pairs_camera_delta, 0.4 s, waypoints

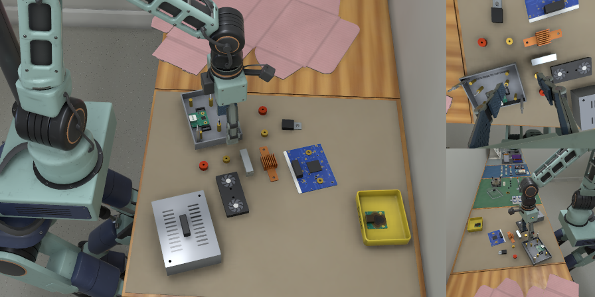R 9 -57 1362, 1 56 83, 25 80 -54, 71. Base. Camera 1176, -1 -57 -82

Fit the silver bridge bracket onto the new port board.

position x=+46 y=+59 z=-14 rotation rx=-0.4 ry=+0.1 rz=+0.0 | base forward=+0 left=+0 turn_left=+0.0
